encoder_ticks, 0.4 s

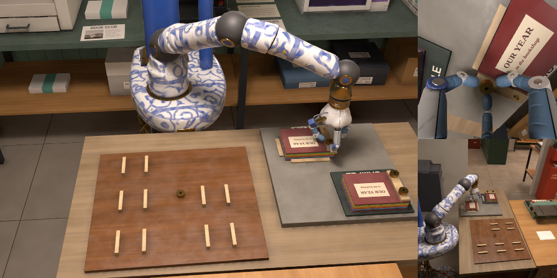R joints -31 55 39 66 -34 69 -101, 429 458 62, 1 0 -100, -99 16 -1, 33, tips 0 -25 133, 22 12 133, -21 12 132. Torso joints 573. Base. Camera 1400 -70 995, -74 12 -66, 16 99 0
1691,2677,2488,2804,1664,2829,894,33,0,-25,133,22,12,133,-21,12,132,573,0,0,2048

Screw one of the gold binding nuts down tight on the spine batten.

1735,2712,2594,2804,1567,2863,323,33,0,-25,133,21,12,133,-22,12,132,573,0,0,2048
